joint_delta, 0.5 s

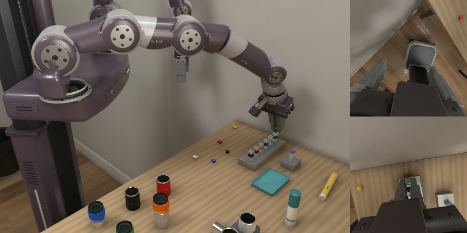R joints -18 77 8 38 17 42 -46, 642 50 74, 21 27 -94, 80 -60 1, 12. L joints 5 7 28 127 0 18 -5, 317 214 183, 0 0 -100, 0 -100 0, 94. Torso joints 762. Camera 450 -922 615, -13 87 -47, 99 13 -2

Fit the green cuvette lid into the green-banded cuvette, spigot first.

R500507500496501496498497
